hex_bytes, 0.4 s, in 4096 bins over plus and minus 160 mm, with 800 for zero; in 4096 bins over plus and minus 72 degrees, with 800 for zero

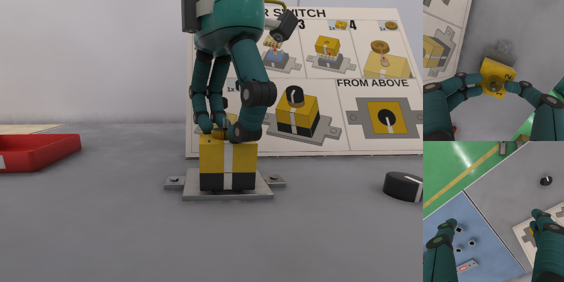R 391 -72 156, 0 100 0, -89 0 45, 126, tips 0 -75 146, 12 74 147, -12 74 147. L 14 49 213, 0 100 0, 36 0 -93, 33, tips 0 26 129, 12 -25 130, -12 -25 130. Base. Camera 104, 0 24 97, 100 0 0

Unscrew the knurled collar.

800800800800800800000800800800800800800800800800800800800800800800D2F8007BB800800853801800853801800800800
